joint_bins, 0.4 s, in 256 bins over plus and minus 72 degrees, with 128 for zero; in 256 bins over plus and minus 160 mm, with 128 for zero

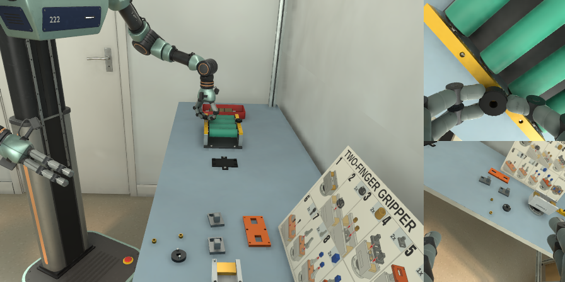R joints -50 67 117 32 1 74, 387 -327 1003, 71 42 -56, 68 -60 41, 126, tips 0 -75 146, 12 74 147, -12 74 147. L joints -13 44 92 44 -79 167, 355 474 884, 0 0 -100, 97 -25 0, 21, tips 0 20 129, 12 -18 131, -12 -18 130. Torso joints 884. Base. Camera 989 -798 1406, -39 83 -41, 90 44 3

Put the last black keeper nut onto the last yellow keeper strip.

128 128 128 128 128 128 255 128 128 128 128 128 128 128 128 128 129 126 126 127 129 126 12 128 128 128 128 128 128 128 128 128 128 128 128 128
